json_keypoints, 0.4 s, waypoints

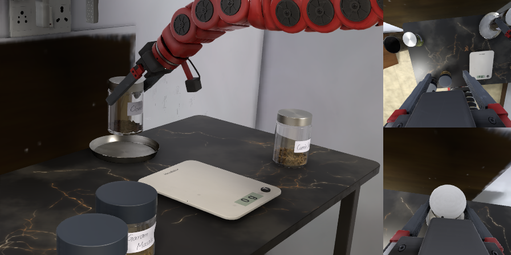R 862 -122 871, 70 4 -71, 6 -100 -1, 73. L 697 173 1071, 0 0 -100, 0 -100 0, 80. Camera 39 737 1180, 57 -76 -30, -79 -61 6
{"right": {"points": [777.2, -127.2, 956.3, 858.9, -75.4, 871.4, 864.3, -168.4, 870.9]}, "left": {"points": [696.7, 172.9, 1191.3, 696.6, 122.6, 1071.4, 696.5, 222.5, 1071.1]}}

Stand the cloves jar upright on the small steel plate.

{"right": {"points": [777.2, -128.3, 932.2, 859.5, -85.0, 847.4, 863.9, -160.9, 846.9]}, "left": {"points": [696.4, 172.5, 1166.8, 696.3, 122.3, 1046.9, 696.3, 222.3, 1046.7]}}
